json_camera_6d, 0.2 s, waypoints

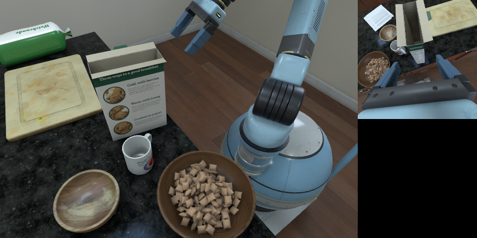R 12 -219 646, -64 68 36, -39 -68 62, 94. Camera 1534, 1 -67 -74
{"arm": {"position": [0.012, -0.219, 0.646], "rotation": [-0.669, -0.253, -0.699, -0.387, -0.685, 0.618], "gripper": 0.094}}

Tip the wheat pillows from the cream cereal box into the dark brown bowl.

{"arm": {"position": [0.020, -0.229, 0.639], "rotation": [-0.670, -0.252, -0.698, -0.387, -0.684, 0.618], "gripper": 0.094}}
